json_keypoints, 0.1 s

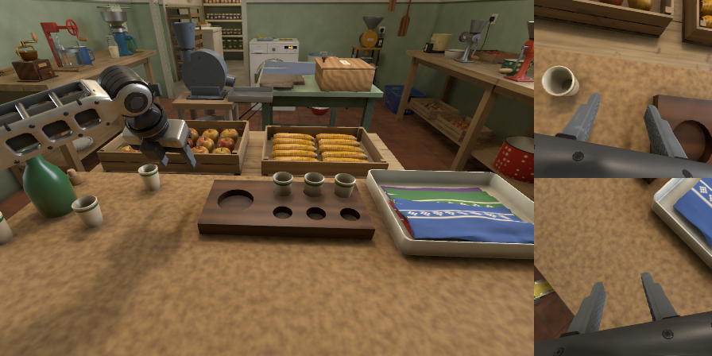R 376 -265 934, 12 40 -91, 95 -30 0, 46. L 565 351 881, 50 6 -87, 12 -99 0, 57. Base. Head 15 33. Camera 126 23 1165, 81 22 -54, 26 -97 0
{"right": {"points": [361.4, -313.4, 1042.5, 344.7, -255.3, 933.7, 407.7, -275.0, 933.5]}, "left": {"points": [505.0, 343.3, 984.4, 569.2, 312.8, 880.4, 560.1, 388.8, 880.6]}, "base": [0.0, 0.0, 0.000], "head": [0.263, 0.575]}

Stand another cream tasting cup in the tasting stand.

{"right": {"points": [361.4, -313.2, 1042.5, 344.7, -255.2, 933.7, 407.7, -274.9, 933.5]}, "left": {"points": [501.7, 380.3, 982.9, 567.9, 354.2, 879.0, 553.6, 429.4, 879.1]}, "base": [-0.1, 0.0, 0.000]}
